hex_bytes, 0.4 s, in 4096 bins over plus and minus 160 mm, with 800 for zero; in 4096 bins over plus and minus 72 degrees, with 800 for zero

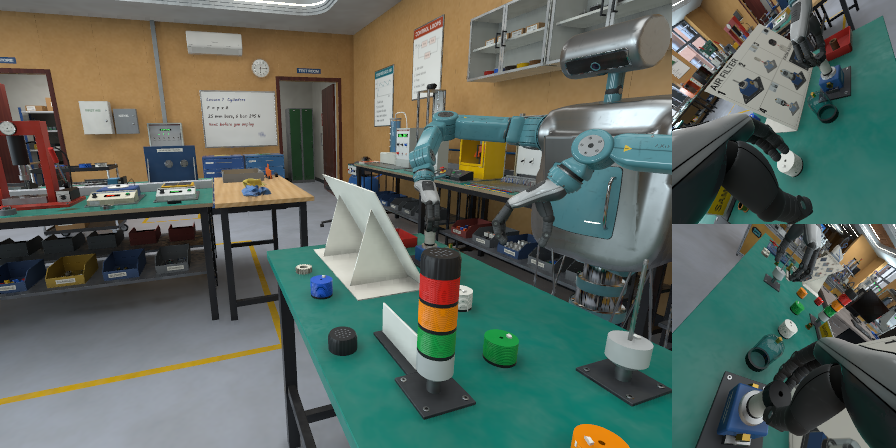R 281 278 1055, 0 100 0, -8 0 -100, 29, tips 15 25 124, 24 69 125, 6 69 125. L 408 234 760, 0 100 0, 89 0 -46, 60, tips 15 -9 124, 21 -84 125, 4 -84 125. Base. Camera 398, 0 25 97, 100 2 0

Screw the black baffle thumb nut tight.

8147FF8037FE801A84DB28008008008008008008008008008008008008008008005ED800800800800800800800800800800800800
